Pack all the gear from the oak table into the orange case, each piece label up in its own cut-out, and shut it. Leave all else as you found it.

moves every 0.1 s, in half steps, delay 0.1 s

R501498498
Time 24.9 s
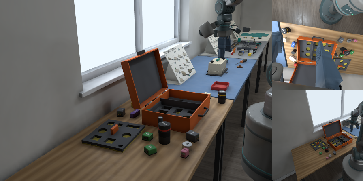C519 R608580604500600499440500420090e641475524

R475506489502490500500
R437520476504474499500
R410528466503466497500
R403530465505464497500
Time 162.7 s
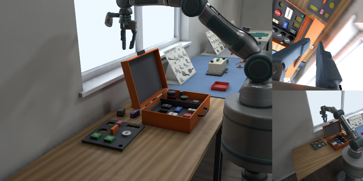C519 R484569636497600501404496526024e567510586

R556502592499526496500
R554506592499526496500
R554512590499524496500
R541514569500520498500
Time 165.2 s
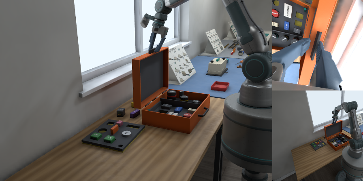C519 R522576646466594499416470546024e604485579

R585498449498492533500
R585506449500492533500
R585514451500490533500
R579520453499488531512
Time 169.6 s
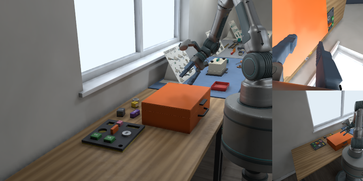C519 R554612632430567473437426479060e616491598

R415500559526490490500
R415500559524490488500
R414500561524488490500
R416500561524488490500
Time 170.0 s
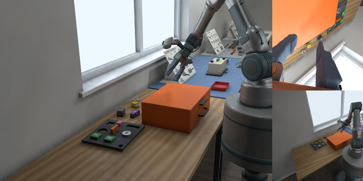C519 R536612645439577480433437461060e605495599

R416500561524488488500
R415502559526486488500
R416506561524486488500
R418514560523486486500
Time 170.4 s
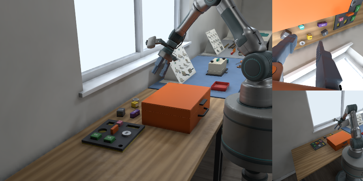C519 R517613659448585488434451443060e593503603

R419524558523486486500
R423538555522484487500
R428552552521484485500
R439570547521484485500
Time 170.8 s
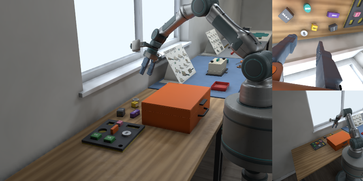C519 R499619672459591496437469429060e579519609

R451584538521484485500
R466594529519484485500
R476602522519484485500
R487606513519484483500
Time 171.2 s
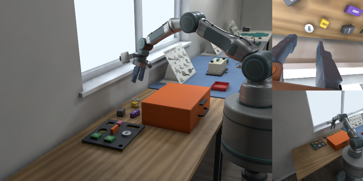C519 R489637680471595504444487418060e568539613

R496602507519484483500
R502564501512490489500
R506524499
hold
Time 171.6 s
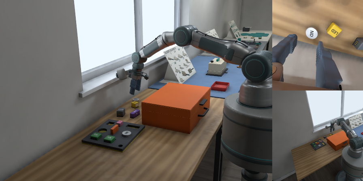C519 R487654681479597511451500413060e563549614

hold
hold
hold
hold
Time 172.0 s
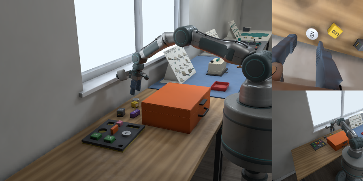C519 R487654681479597512451500413060e563549614

R504500499
hold
hold
hold
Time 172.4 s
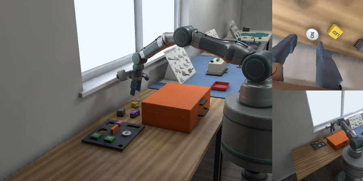C519 R488655682479597512451500413060e563550614

R503524497
R503550497
R503554497
R501538498
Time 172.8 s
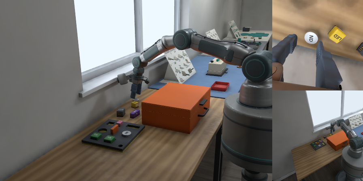C519 R488664681480597511451500413060e562555615

R501526498
R501518498
hold
R501500498
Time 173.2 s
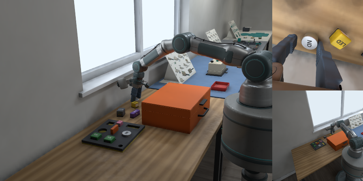C519 R488668681479597512451500413060e562559615

R501498498500500502460
R501498498500500502460
R501496498500500500460
hold
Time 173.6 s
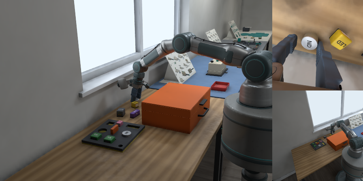C519 R488668681479597512451500413060e562559615

hold
hold
R501496498500500500460
R501496498500500500490
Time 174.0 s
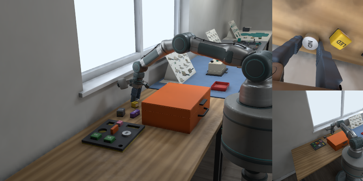C519 R488668681479597511451500413045e562559615

R501496498500500500490
R503498497500500500490
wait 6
R501496498
hold
R500494498
hold
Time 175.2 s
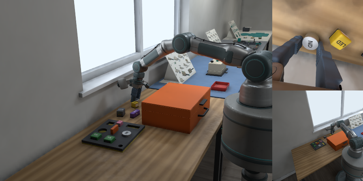C519 R488668681479597511451500413045e562559615

R501496498
hold
R501488498
R501448498
R501408494500504500500
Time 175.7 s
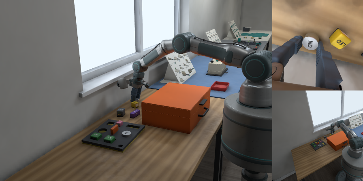C519 R488667681479597511451500413045e562556615

R494396473500506500500
R483414446500506500500
R469450421500506500500
R461480402500506498500
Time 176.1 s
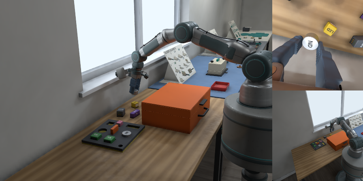C519 R485647674479597513448500415045e562539607

R456496393500506498500
R456496393500506500500
R459498395498506500500
R459498397498506500500
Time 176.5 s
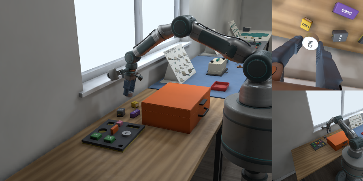C519 R475646651480597514443500418045e556533595

R459498397500504500500
R457496397500506500500
R459496397498506500500
R459496397498506500500
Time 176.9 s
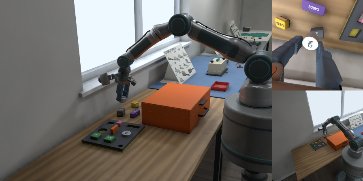C519 R466647629481597515439500420045e550532583

R459496397498506500500
R459498397500506502500
R462498398500504502500
R462496398498504500500
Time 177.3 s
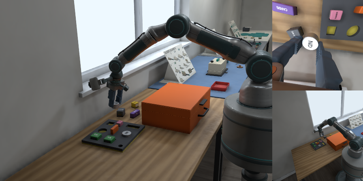C519 R456647606482597516436500423045e545533571

R460496398498506500500
R460498398498506500500
R462508400500506502500
R465516412500506502500
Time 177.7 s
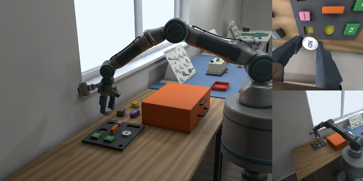C519 R447647584483597516432500426045e540538558

R479514447
R496502482
R504494501
hold
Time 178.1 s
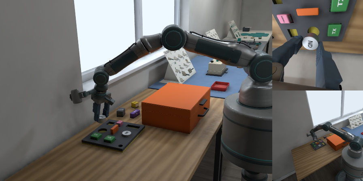C519 R443650574483597517431500428045e539541555

hold
hold
R502496501
R503496503
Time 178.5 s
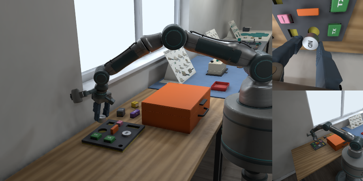C519 R443650574483597516431500428045e539542555

hold
hold
hold
R502528501498500500500
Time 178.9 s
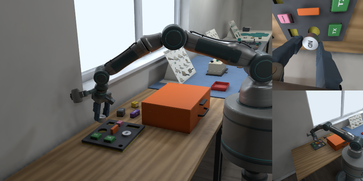C519 R443650574483597516431500428045e539542555

R502560501
R502560501
R504534499
R504518499
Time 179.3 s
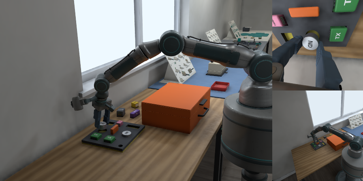C519 R443661574483597515431499428045e536549556

R504516501
R502516501
R502512501
R504504499
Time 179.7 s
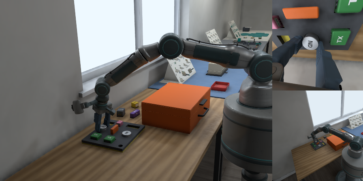C519 R443665575483597515431499428045e536552556

hold
hold
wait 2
R502496501500500502510
R502496501500500502509
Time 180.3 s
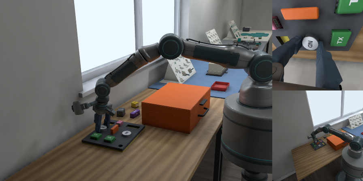C519 R443665574482597516431499428045e536552556

hold
hold
R504494499
R501484498
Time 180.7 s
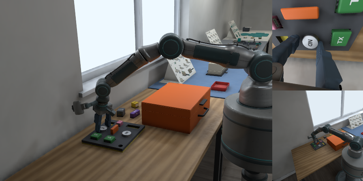C519 R443665575482597516431499428054e536551556

R502470500
R510446518
R524430542
R537440569500502500500
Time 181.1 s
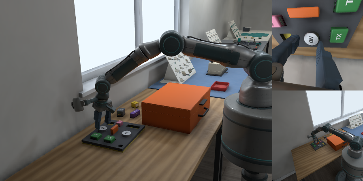C519 R444657577482597516431499428054e539543558

R545464586500502498495
R549482595
R549488595
R551492595
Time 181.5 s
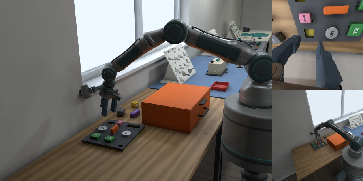C519 R453650596482597515430499428049e544535568

R551494595502502500500
R549496597
R549496597
R551496597
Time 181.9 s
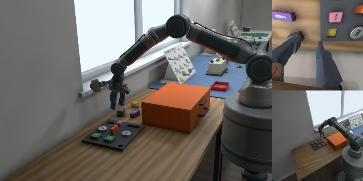C519 R464650617482597516430499429049e549531580

R551496595
R551498595502502500500
R549498597
R549500597
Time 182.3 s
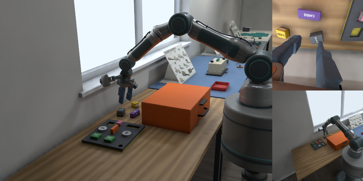C519 R474650638482597516430499429049e555531591

R549502595
R551510593
R545512586502502500500
R529508553
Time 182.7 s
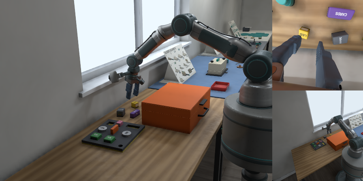C519 R485652659483597516429499429049e560535602

hold
hold
hold
hold
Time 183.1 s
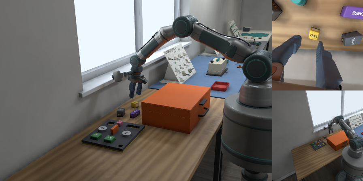C519 R487653663483597517429500430049e560536603

hold
R501498498
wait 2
R501526498
R500552498
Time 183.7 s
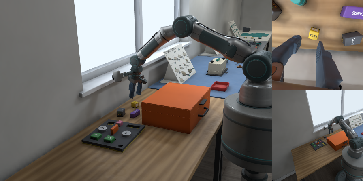C519 R487655663483597517429500430049e560537603

R500556500
R500542500
R503528497
R501518498
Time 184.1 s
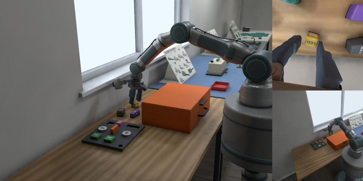C519 R486665663483597517429500430049e558544605

hold
R502500500
R502496500500498500460
R502498500500498500460
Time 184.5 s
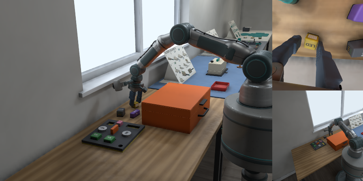C519 R486667663483597517429500429049e557545605

R501498498500500500460
R501496498
R501496498500500500465
R502496500
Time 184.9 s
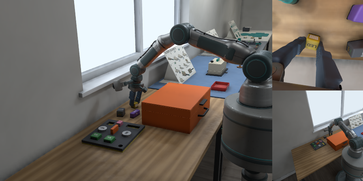C519 R486667663483597517429500429035e557545605

hold
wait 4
R498456492500496500500
R493416481500492500500
R484410457500490500500
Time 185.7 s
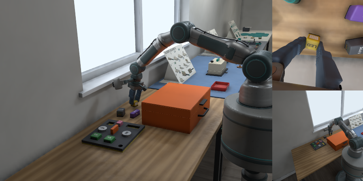C519 R485658662482597517431500427035e559539603

R474432434500490498500
R463454420500490498500
R459468413500488498500
R461478411500488500500
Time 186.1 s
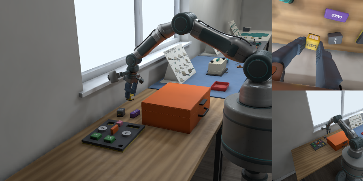C519 R478647646482597515438501422035e557530594

R460484409498488500500
R460490409498488500500
R460496409498488500500
R460498409498488500500
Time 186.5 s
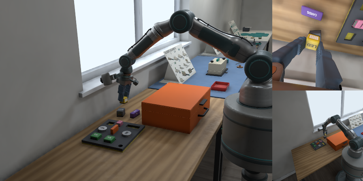C519 R469646626481597513445500416035e553528583

R460498409500488500500
R458500409500488502500
R459502411499490502500
R461508413498488500500
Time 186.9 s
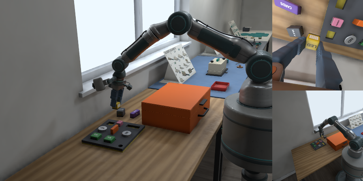C519 R459646606479597512452500412035e548529573

R465512420500488500500
R480508449
R496500482499498502500
R504496501
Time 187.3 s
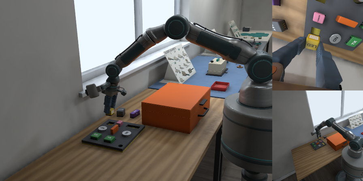C519 R454649594479597510457500410035e545532568

hold
hold
hold
R502530500
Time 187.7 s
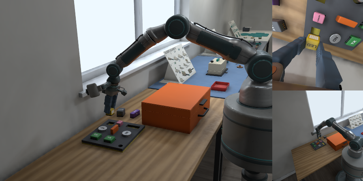C519 R454649594478597510457500410035e545532568

R502562501
R502560501
R502534501
R504518499
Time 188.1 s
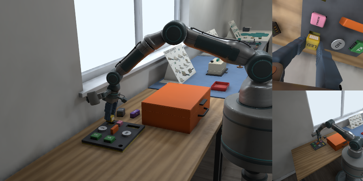C519 R454660595478597510457500410035e542539569

R504516499
R502518500
R502518500
R502510501
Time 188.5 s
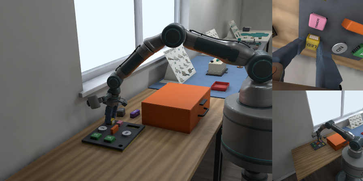C519 R454665594478597510457500410035e541542569

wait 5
R504498501
hold
hold
hold
R504498499500500500510
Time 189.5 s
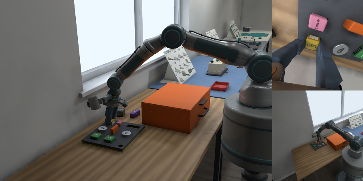C519 R454665595478597510457500410035e541543569

R504498499500500500508
hold
R502496501
R502488500
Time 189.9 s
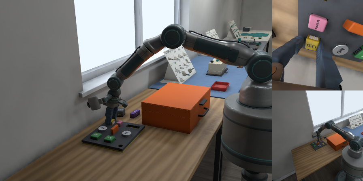C519 R454666595478597510457500410043e541543569

R501476498
R505454503500498498500
R510426516498496492500
R520424541497492488500
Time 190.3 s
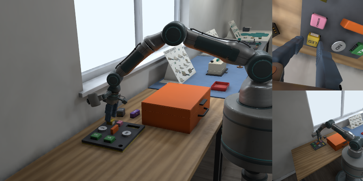C519 R455656596481598509459500409043e543537570

R531448571496488484500
R540474591494488483526
R541490597494488483500
R541502595494488483500
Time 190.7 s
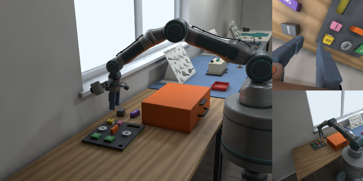C519 R462649614492600504467501406044e546539580

R542514591494488483500
R533516570495490489500
R518508533
R505498505500500498500
